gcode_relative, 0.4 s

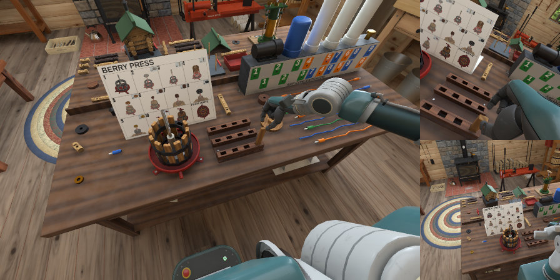R 454 -333 162, 0 24 -97, 100 -1 0, 13, tips 15 28 124, 16 67 125, 6 44 74, -10 40 66, -21 39 60. Base. Camera 122 -27 632, 55 -17 -82, -29 -96 0

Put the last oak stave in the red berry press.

G91 G1 X-0.5 Y0.5 Z-3.9 A0.1 B0.1 C0.1 S12.9
